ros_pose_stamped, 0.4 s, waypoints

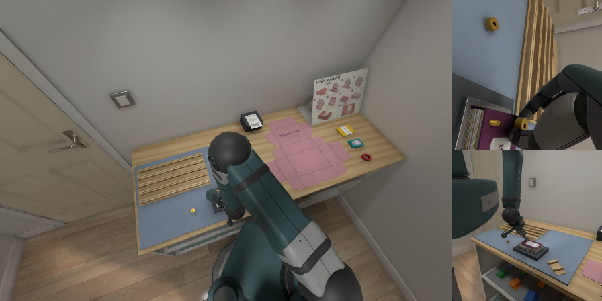R 259 378 71, 53 9 -84, -16 99 1, 3, tips 16 35 123, 16 64 125, 6 43 66. Base. Head 26 57. Camera 2 204 955, 48 24 -84, 44 -90 0
pose: {position: {x: 0.2594, y: 0.3777, z: 0.0705}, orientation: {x: -0.074, y: 0.957, z: 0.027, w: 0.278}}
gripper: {position: 0.0034}
thumb: {thumb_x: 0.0155, thumb_y: 0.0352, thumb_z: 0.1232}
index: {index_x: 0.0162, index_y: 0.0639, index_z: 0.1246}
middle: {middle_x: 0.0063, middle_y: 0.0433, middle_z: 0.0665}
base: {forward: 0.0000, left: 0.0000, turn_left: 0.000}
head: {pan: 0.456, tilt: 1.001}

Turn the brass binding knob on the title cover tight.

pose: {position: {x: 0.2617, y: 0.3775, z: 0.0706}, orientation: {x: 0.257, y: 0.966, z: 0.006, w: 0.002}}
gripper: {position: 0.0000}
thumb: {thumb_x: 0.0168, thumb_y: 0.0438, thumb_z: 0.1209}
index: {index_x: 0.0171, index_y: 0.0550, index_z: 0.1224}
middle: {middle_x: 0.0063, middle_y: 0.0444, middle_z: 0.0632}
head: {pan: 0.454, tilt: 1.000}
